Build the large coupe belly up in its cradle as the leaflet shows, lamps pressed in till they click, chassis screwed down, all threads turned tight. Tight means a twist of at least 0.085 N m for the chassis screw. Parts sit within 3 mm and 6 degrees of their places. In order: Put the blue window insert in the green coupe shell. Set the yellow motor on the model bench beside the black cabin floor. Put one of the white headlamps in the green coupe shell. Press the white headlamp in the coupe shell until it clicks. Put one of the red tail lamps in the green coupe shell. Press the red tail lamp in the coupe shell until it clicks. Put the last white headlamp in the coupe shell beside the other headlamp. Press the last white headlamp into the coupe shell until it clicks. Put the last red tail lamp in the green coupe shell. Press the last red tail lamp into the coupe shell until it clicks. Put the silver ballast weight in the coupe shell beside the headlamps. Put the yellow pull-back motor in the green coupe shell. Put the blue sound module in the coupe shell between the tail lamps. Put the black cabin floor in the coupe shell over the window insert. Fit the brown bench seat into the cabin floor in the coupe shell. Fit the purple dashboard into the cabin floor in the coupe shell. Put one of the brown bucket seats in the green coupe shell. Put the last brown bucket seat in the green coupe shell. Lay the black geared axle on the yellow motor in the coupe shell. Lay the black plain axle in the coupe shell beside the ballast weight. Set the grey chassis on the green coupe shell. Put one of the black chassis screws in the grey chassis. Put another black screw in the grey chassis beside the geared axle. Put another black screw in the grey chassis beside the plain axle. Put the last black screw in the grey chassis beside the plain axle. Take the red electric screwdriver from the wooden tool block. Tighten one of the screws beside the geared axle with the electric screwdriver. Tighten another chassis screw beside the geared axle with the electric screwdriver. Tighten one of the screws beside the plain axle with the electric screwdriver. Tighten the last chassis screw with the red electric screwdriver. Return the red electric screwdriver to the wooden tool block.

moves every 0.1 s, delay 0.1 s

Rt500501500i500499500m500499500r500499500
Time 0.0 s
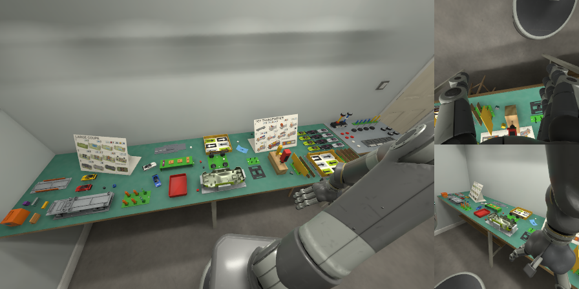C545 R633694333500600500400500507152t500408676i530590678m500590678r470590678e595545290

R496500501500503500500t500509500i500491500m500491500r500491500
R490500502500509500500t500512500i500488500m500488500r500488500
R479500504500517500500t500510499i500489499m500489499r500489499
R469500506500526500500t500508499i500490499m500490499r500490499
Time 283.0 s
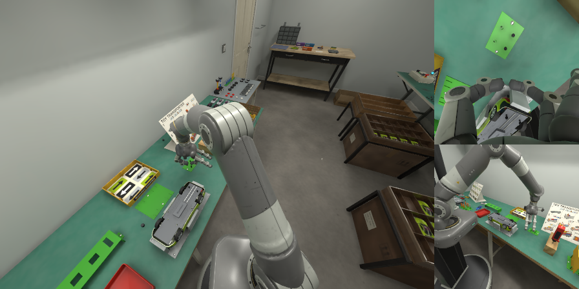C545 R459677389501600499600499497008t500483658i530624657m500514660r470625657e503558320

R498528519501509500500
R499521509
R500512502
R500504500501500500500
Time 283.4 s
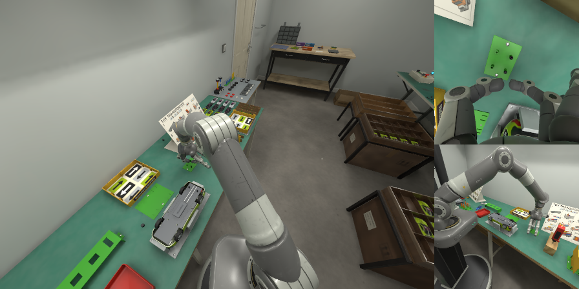C545 R459688396502600499599498486008t500483658i530624657m500514660r470625657e500566325

hold
hold
hold
hold
R500506500
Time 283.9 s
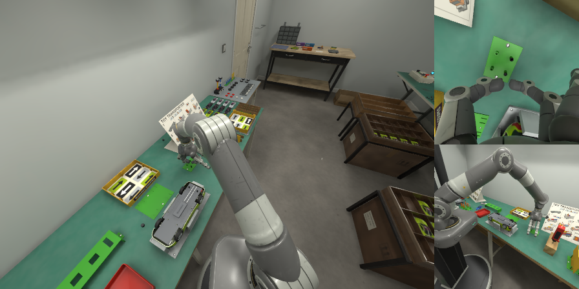C545 R458688396502600499599498486008t500483658i530624657m500514660r470625657e500566325

R500512500500501500500
R499517500500502500500e500508506
R499518500
R500514500
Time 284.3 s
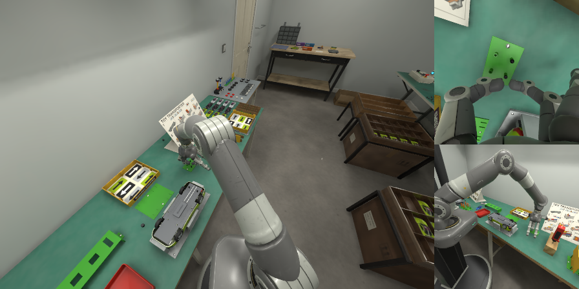C545 R458694396502600499599498484008t500483658i530624657m500514660r470625657e499570328

R500507500
R500502500
hold
hold
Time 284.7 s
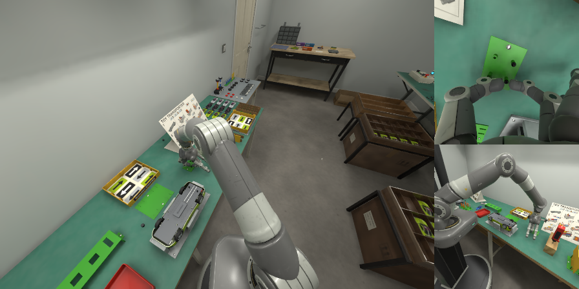C545 R458697396502600499599498484008t500483658i530624657m500514660r470625657e499571328

Rt500505500m500496500
hold
Rt500505500m500496500
Rt500499500m500500501
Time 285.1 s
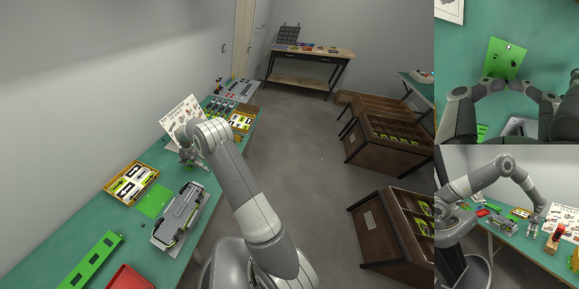C545 R458697396502600500599498484002t500486658i530624657m500512660r470625657e499571328

Rt500500499i500499501m500497499r500499501
Rt500502498i500495504m500495497r500494505
Ri500494505r500493506
Ri500493506r500492506
Rt500504498i500493505m500495497r500492506
